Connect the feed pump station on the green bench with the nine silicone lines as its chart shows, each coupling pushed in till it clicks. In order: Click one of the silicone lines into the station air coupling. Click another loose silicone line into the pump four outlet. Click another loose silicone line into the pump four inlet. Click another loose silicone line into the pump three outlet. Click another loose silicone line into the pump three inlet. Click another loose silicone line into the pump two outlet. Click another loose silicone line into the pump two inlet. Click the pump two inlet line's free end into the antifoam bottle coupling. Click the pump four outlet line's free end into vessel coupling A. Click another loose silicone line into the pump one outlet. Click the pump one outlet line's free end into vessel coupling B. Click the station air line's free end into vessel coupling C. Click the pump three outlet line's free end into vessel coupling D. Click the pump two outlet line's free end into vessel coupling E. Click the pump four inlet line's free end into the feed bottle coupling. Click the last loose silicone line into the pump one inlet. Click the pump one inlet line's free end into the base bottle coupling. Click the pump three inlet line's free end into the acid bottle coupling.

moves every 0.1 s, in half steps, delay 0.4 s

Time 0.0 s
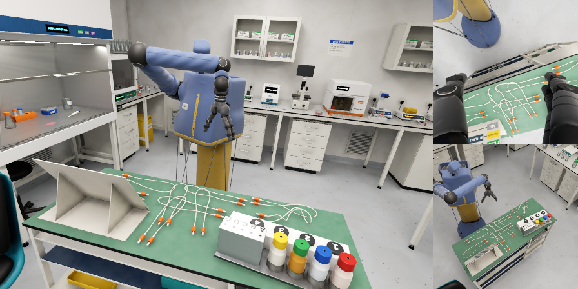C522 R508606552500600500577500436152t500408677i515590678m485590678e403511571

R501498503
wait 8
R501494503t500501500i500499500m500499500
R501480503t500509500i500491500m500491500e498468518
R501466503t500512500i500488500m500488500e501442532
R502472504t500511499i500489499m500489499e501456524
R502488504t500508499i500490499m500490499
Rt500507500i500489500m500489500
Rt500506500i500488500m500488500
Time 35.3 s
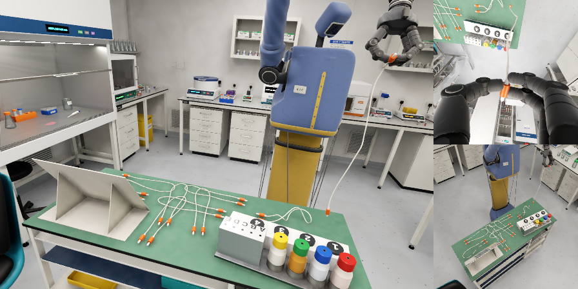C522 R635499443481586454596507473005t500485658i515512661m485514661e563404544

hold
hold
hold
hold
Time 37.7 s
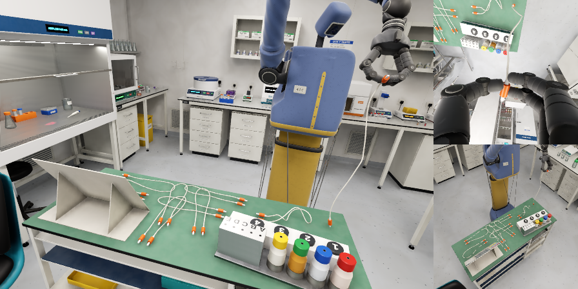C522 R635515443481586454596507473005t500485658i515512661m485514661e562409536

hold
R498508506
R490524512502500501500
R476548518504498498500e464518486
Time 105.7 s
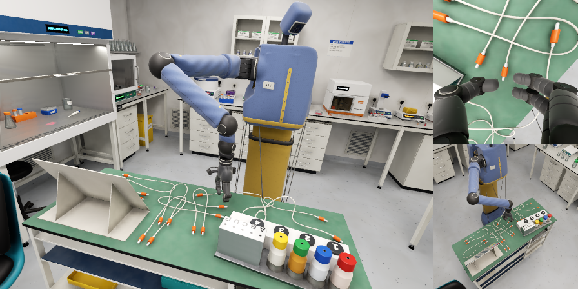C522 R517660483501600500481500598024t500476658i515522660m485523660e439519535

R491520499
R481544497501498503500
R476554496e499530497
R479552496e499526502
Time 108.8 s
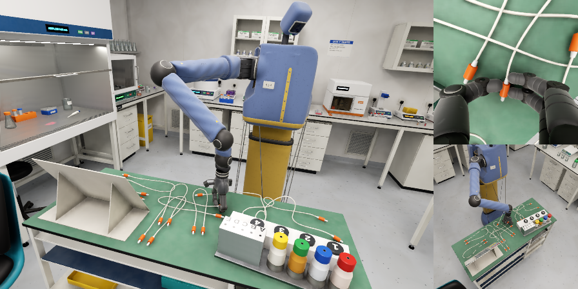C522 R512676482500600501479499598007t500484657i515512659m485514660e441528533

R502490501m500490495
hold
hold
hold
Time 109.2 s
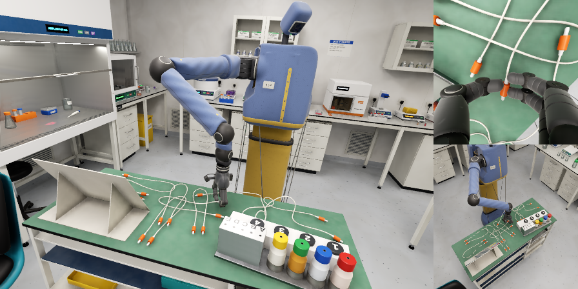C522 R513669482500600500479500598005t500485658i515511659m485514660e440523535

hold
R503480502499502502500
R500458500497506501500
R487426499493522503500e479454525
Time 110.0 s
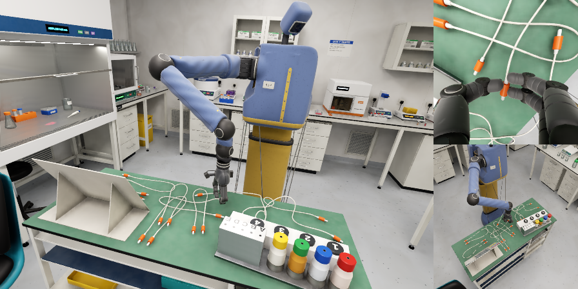C522 R513665482499600500480500598005t500484658i515511659m485513660e438521536

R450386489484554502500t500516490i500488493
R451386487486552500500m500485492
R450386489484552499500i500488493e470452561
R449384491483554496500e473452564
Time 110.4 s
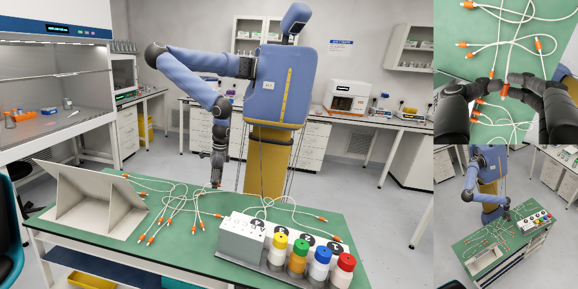C522 R504641480495600491514509599005t500484659i515511659m485513660e431508546

R451384492483552496500e472458565
R449384491483552494500e478462564
R450384489481552492500e478466564
R452386490481552492500e480470561
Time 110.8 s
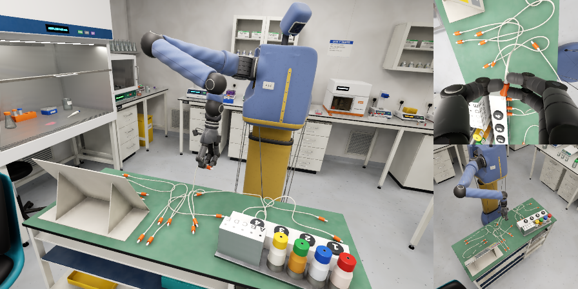C522 R492617477490598482551521583005t500484659i515510660m485513660e425496559

R452384490480552490500e482472560
R452384490480550487500e484476561
R452384490480550487500e485480557
R453384491478548486500e490478553
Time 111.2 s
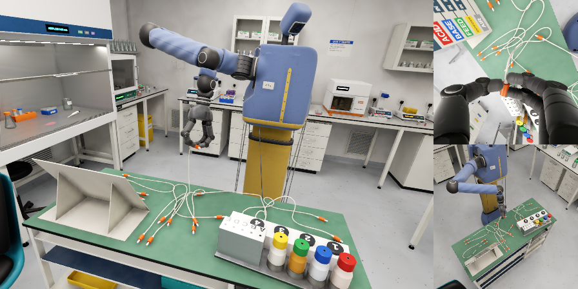C522 R481592475487595473580526554005t500484659i515510660m485513660e420487573

R456382491479548484500
R464390493479544484500
R467400493481540485500e495484537
R473414494488528490500e503464535
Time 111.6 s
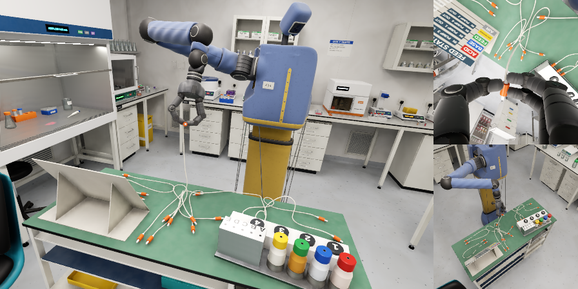C522 R469568473484592464596523516005t500484659i515510660m485513660e416480586

R481432497493516496500e512450534
R491454499496506500500e511460526
R497468501e507474519
R500468500e509470515
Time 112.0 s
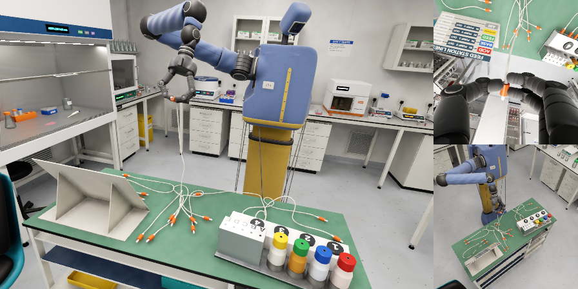C522 R460544471482588455597510480005t500484659i515510660m485513660e415475596

R502462501e514462516
R503458502e517458518
R505458503e518460516
R505460503e514472511
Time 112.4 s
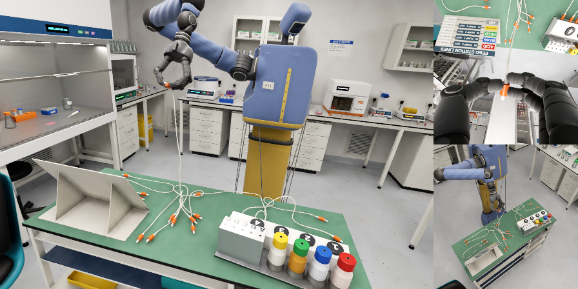C522 R456533470481586453596507473005t500484659i515510660m485513660e418466601

R503462502e507484507
R503466502e511478509
R504466500e517468514
R506468502e515474510
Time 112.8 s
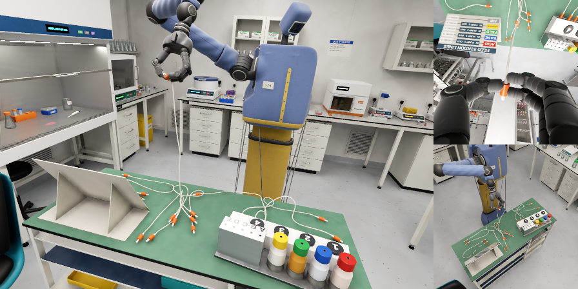C522 R456526470480586453596507473005t500484659i515510660m485513660e422456604

R505466503
R505470503
R503474502
R502476501
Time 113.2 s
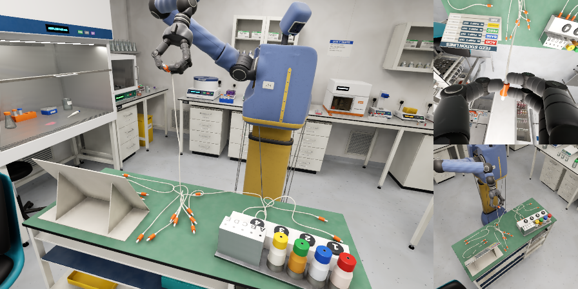C522 R456520470481586453596507473005t500484659i515510660m485513660e426449606

R503476502
R506476502
R506478502
hold
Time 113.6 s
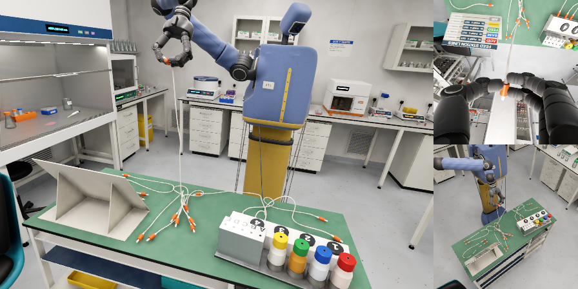C522 R456513470481586453596507473005t500484659i515510660m485513660e428446607

R503492502
hold
hold
hold
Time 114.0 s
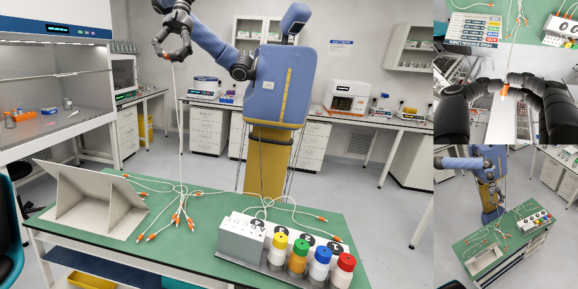C522 R456509470481586453596507473005t500484659i515510660m485513660e429445607

hold
hold
hold
hold
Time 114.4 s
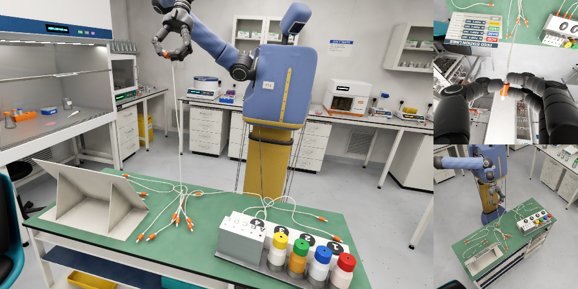C522 R456508470481586453596507473005t500484659i515510660m485513660e429444607

hold
hold
hold
hold
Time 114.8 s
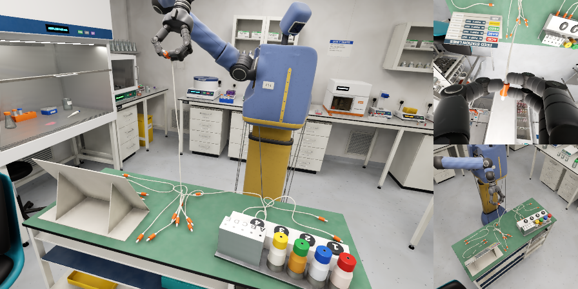C522 R456508470480586453596507473005t500484659i515510660m485513660e429444607

hold
hold
hold
hold
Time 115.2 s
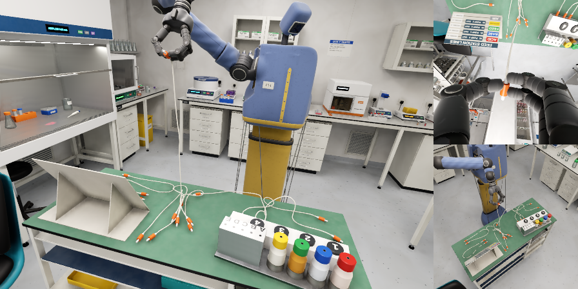C522 R456508470480586453596507473005t500484659i515510660m485513660e429444607

hold
hold
hold
hold
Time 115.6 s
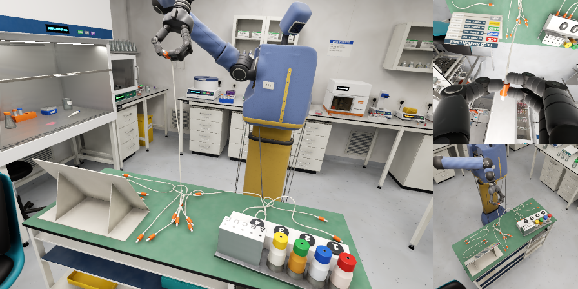C522 R456508470480586453596507473005t500484659i515510660m485513660e429444607

hold
hold
hold
hold
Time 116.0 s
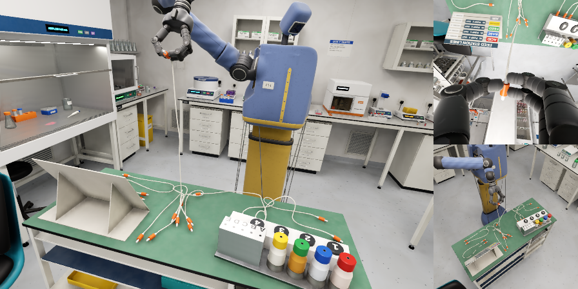C522 R456508470480586453596507473005t500484659i515510660m485513660e429444607

R500488504
R496478507
R490464512e500494514
R485452516e501492520
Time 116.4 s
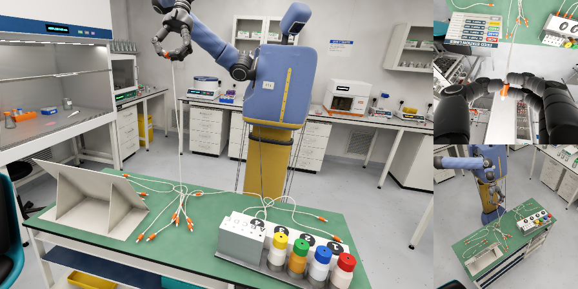C522 R456508470480586453596507473005t500484659i515510660m485513660e429444607

R481442519e501492520
R478440519e502494518
R476440518e504492517
R477440516e505492515
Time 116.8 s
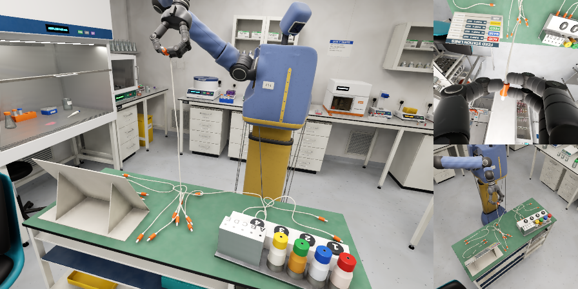C522 R454505471480586453596507473005t500484659i515510660m485513660e429443609

R479442515e506490513
R481446514e506490513
R487458513e507488512
R493474510e508488510
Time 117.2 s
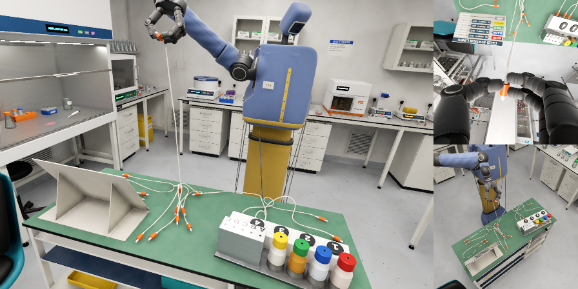C522 R448493474481586453596507473005t500484659i515510660m485513660e430441614

R498486506e505494508
hold
hold
hold
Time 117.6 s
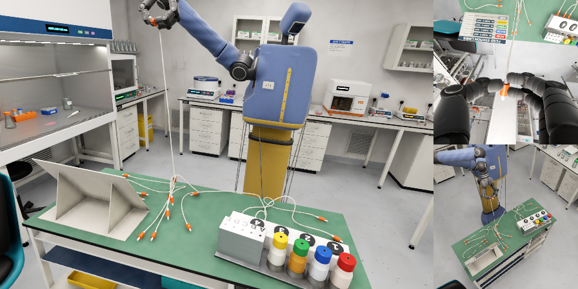C522 R443482477481586453596507473005t500484659i515510660m485513660e432438617

hold
hold
hold
hold
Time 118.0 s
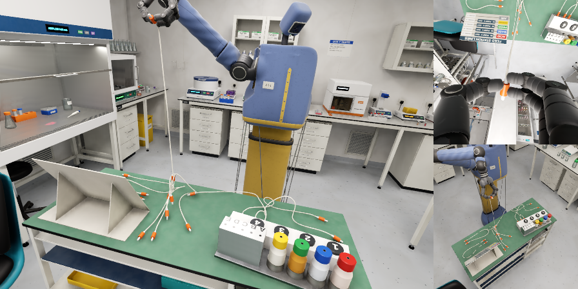C522 R443481478481586454596507473005t500484659i515510660m485513660e433436618

hold
hold
hold
hold
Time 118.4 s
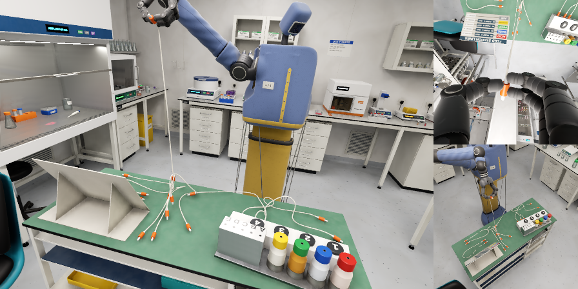C522 R443481478480586454596507473005t500484659i515510660m485513660e433436618

hold
hold
hold
hold
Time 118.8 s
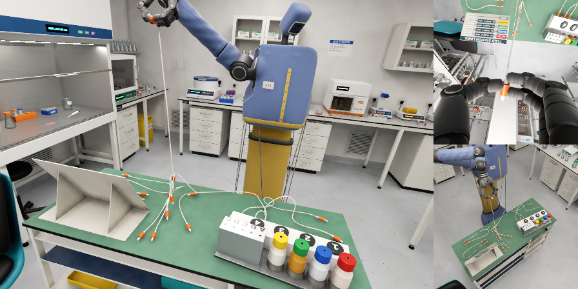C522 R443481478480586454596507473005t500484659i515510660m485513660e433436618

hold
hold
hold
hold
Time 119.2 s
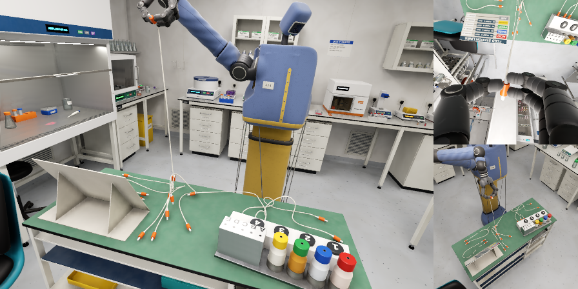C522 R443481478480586454596507473005t500484659i515510660m485513660e433436618

hold
hold
hold
hold
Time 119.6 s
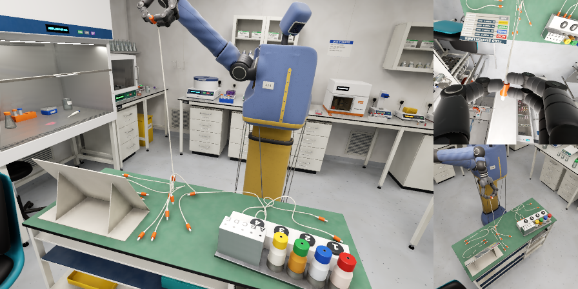C522 R443481478480586454596507473005t500484659i515510660m485513660e433436618

hold
hold
hold
hold
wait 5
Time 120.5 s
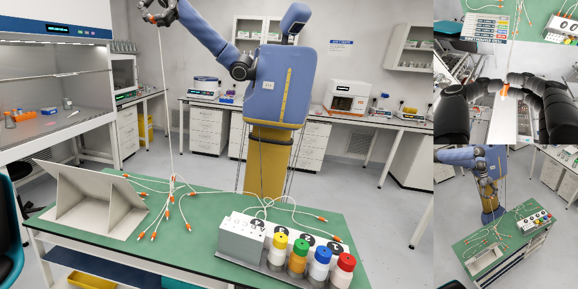C522 R443481478480586454596507473005t500484659i515510660m485513660e433436618

R511506498
R519522493
R530546486504502500500
R539570480508504503500
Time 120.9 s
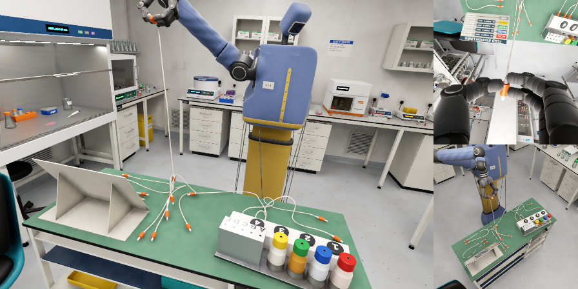C522 R443481478480586454596507473005t500484659i515510660m485513660e433436618

R548590474509506504500e505504448
R552602474511506502500e506506442
R555606478511506502500e507508438
R557604482509506504500e509512434
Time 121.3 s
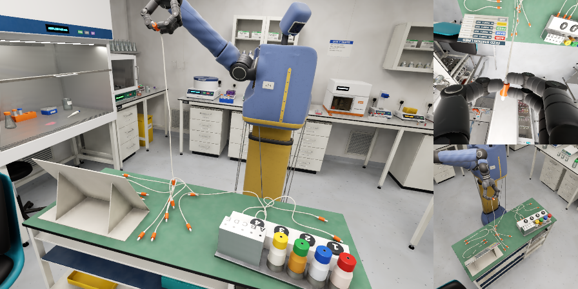C522 R447489475480587456596508472005t500484659i515510660m485513660e433437615

R563598488509506504500e514510430
R570594495509506504500e520508429
R580594497509504504500e540484431
R587590499508504503500e550478430
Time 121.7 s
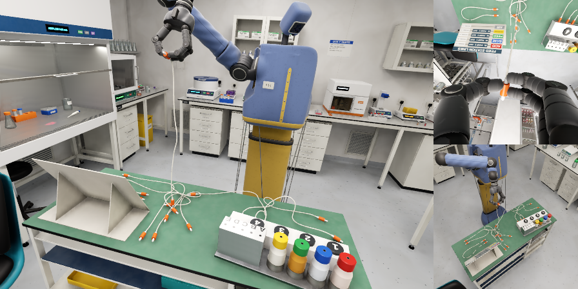C522 R456509470476590463594512469005t500484659i515510660m485513660e436437602

R589584498508504503500e548490422
R589584498511504502500e542508413
R589584496509502501500e543516408
R587584494508502503500e547518409
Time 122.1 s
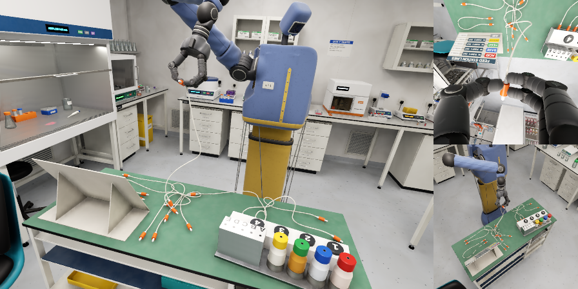C522 R472533468471591471592518465005t500484659i515510660m485513660e442435586

R589582498508502503500e551524407
R591582499508502503500e554530406
R591580499506502502500e556532410
R591584499507500500500e559540409
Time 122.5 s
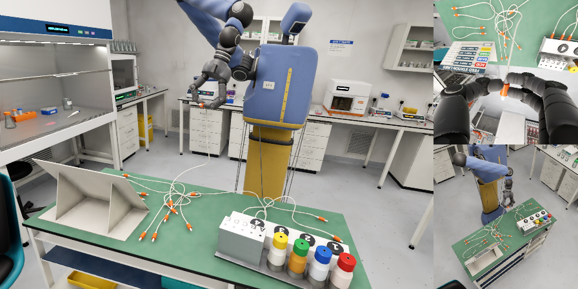C522 R488549467468592477591522464005t500484659i515510660m485513660e454434567

R588584500507500500500e560546410
R587586499506500502500e562550412
R587586499506500502500e564556415
R587588502507500500500e567560419
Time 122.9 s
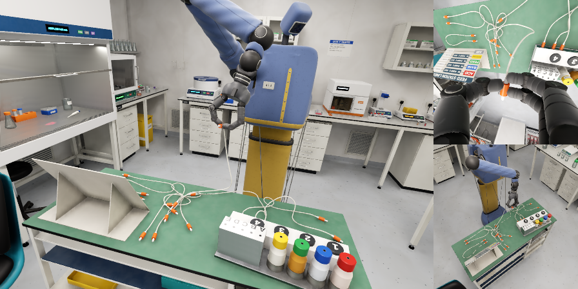C522 R510570466466592483589527464005t500484659i515510660m485513660e468438547

R584588502506500499500
R583588501504500500500
R583592501504498500500
R582592498506498499500e567576436
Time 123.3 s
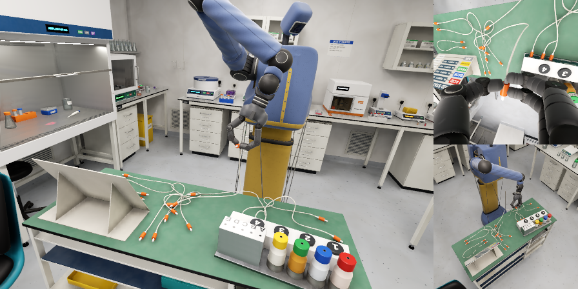C522 R525587465464593488589530465005t500484659i515510660m485513660e483448528

R578594498e568576444
R577596500504498498500e565582447
R574596500504498498500e562586452
R572598499504498498500e562588456
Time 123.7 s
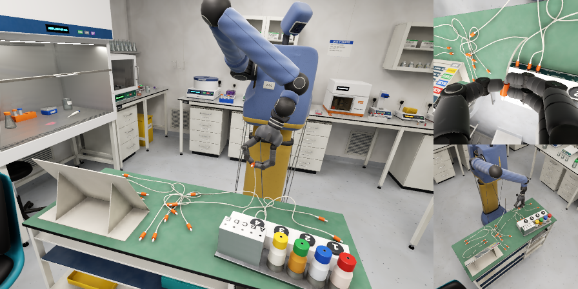C522 R545610465464593493589532467005t500484659i515510660m485513660e498462512

R568598494504498498500e560590463
R567598489503498495500e557594468
R559602479503498495500e553594473
R547600468503498495500e543598478
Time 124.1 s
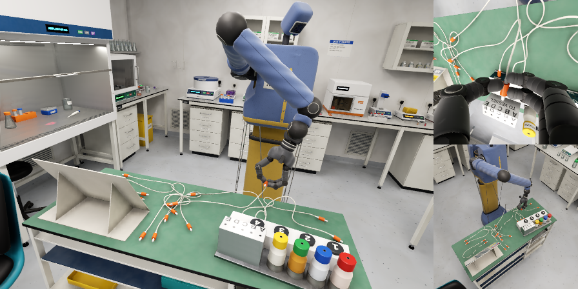C522 R559629464464593496589533469005t500484659i515510660m485513660e513479500

R524586451e521594485
R502566442499500497500e505576492
R492542454499500497500e500548496
R491522470
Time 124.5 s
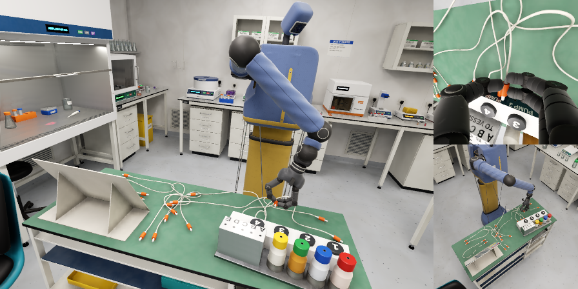C522 R573651461466594499590532471005t500484659i515510660m485513660e527498493

R495506485
R498500496
R500496500
hold
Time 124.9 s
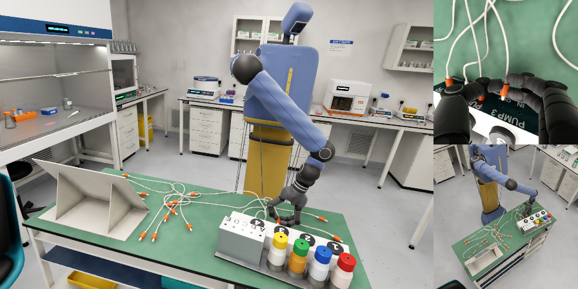C522 R575667450468595501591531471005t500484659i515510660m485513660e531514490

hold
hold
R500496500508502495500
R497496498514504493500
R495496492
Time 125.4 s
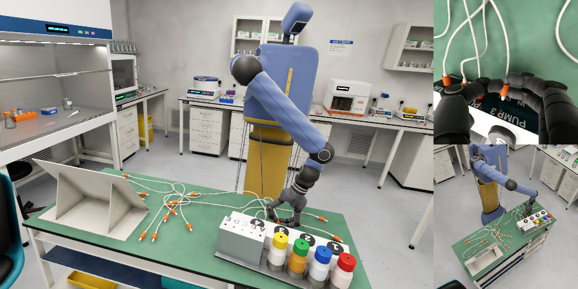C522 R574668449468595500591531471005t500484659i515510660m485513660e531515490

R495498490
R498496489502500501500
R498496489
R498496489
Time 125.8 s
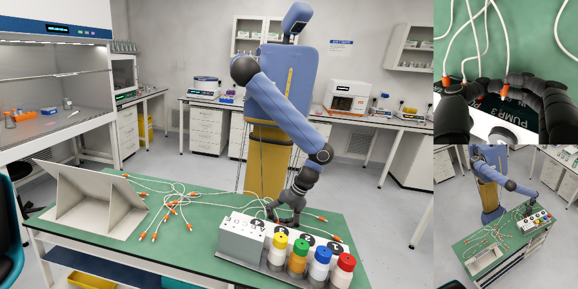C522 R574667448471596506591529472005t500484659i515510660m485513660e529516490

R497498491
R497498491
R497498493e496514500
R499498494e491518499
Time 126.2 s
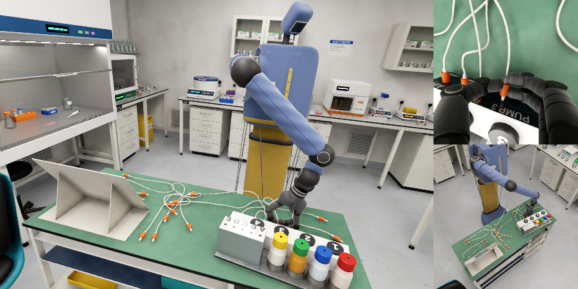C522 R573667446471595508591530472005t500484659i515510660m485513660e530517490

Re498510499
hold
hold
R498496496501494498500
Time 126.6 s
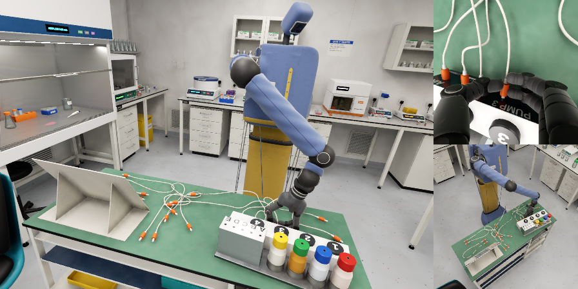C522 R572667444471595508591530472005t500485659i515510660m485513660e529518490

R495496492503488499500
R494496487503492499500
R494496484
R493498481
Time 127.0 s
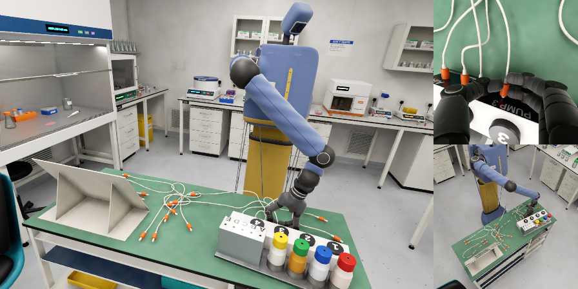C522 R572667443471595508591530472005t500484659i515510660m485513660e529518490

R495498482
hold
hold
R495498490
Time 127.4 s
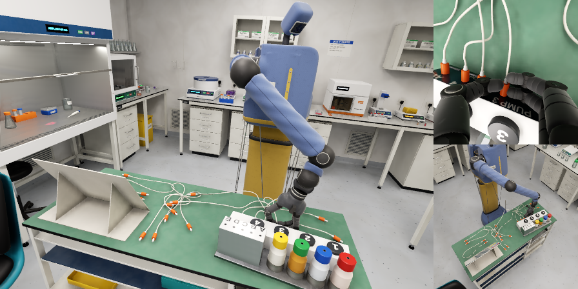C522 R571667442472596508593529477005t500484659i515510660m485513660e529518490

R497498493
R498498496
hold
hold
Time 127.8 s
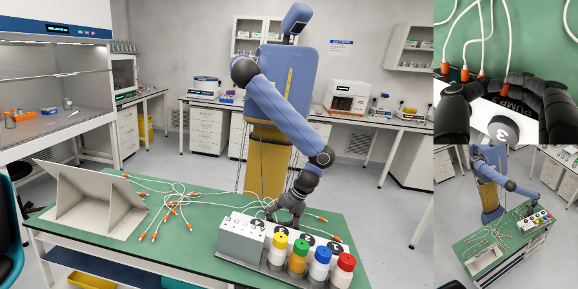C522 R571667442472596508593530477005t500484659i515510660m485513660e530519490

R500498500
R502498504
R501498506
hold
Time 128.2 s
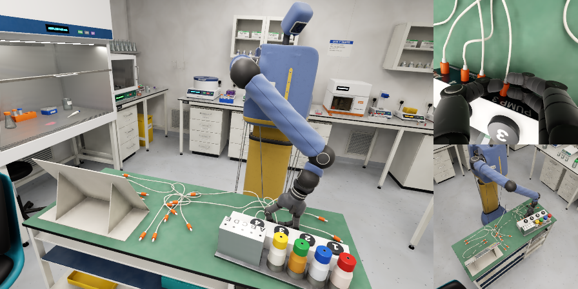C522 R571667442472596508593530477005t500484659i515510660m485513660e529518490

hold
Ri500487493
Rt500514491i500490494m500488493
R502498501t500505496i500500498m500497497
